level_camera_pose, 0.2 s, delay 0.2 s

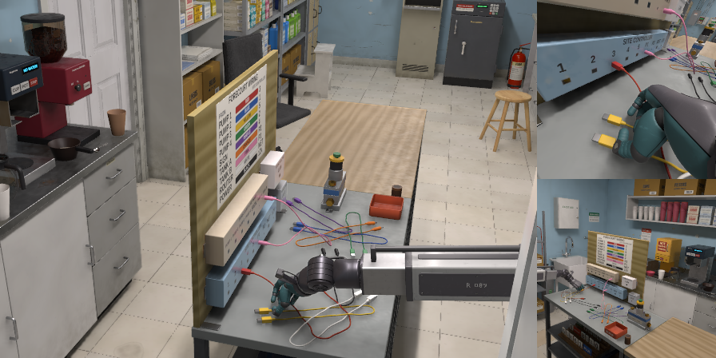R 32 1007 1449, -46 88 -5, -7 2 100, 11, tips 17 27 104, 18 68 105, 6 37 87, -8 31 79, -18 32 71. Base. Camera 1028, 1 40 92, 100 -2 0
R508752612454588495493502600011t500500500i500500500m500500500r500500500l500500500 B500500500

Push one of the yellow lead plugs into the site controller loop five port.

R508757616454588494491502600005t500502500i501498500m500499500r499500499
